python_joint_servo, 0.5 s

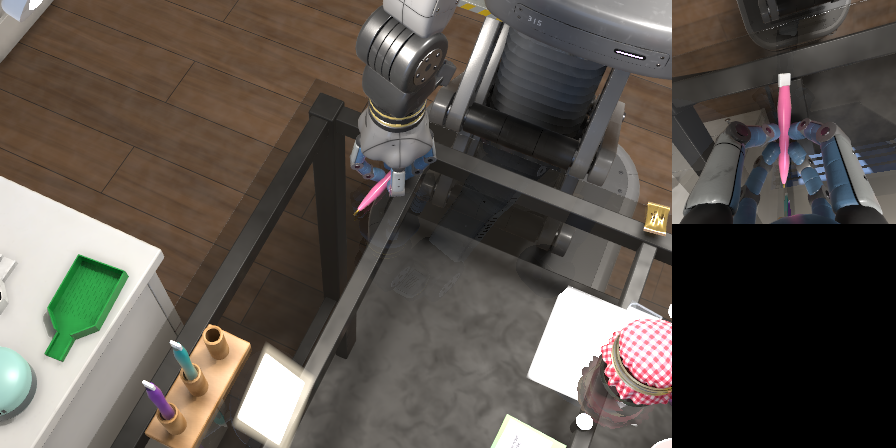R joints 19 42 115 0 23 -50, 345 -110 11, 0 0 -100, 86 52 0, 14, tips 0 -14 121, 14 0 121, 0 14 121, -14 0 121. Torso joints 185. Camera 815 63 838, -41 -22 -89, -44 90 -2
arm.servo_j([0.328, 0.735, 2.014, 0.001, 0.397, -0.872])
arm.gripper.move(0.014)
arm.move_thumb(0.000, -0.014, 0.121)
arm.move_index(0.014, 0.000, 0.121)
arm.move_middle(0.000, 0.014, 0.121)
arm.move_ring(-0.014, 0.000, 0.121)
torso.move(0.185)

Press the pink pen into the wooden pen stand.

arm.servo_j([0.327, 0.603, 2.034, 0.002, 0.509, -0.873])
arm.gripper.move(0.000)
arm.move_thumb(0.000, -0.008, 0.119)
arm.move_index(0.005, 0.000, 0.117)
arm.move_middle(0.000, 0.005, 0.117)
arm.move_ring(-0.006, 0.000, 0.117)
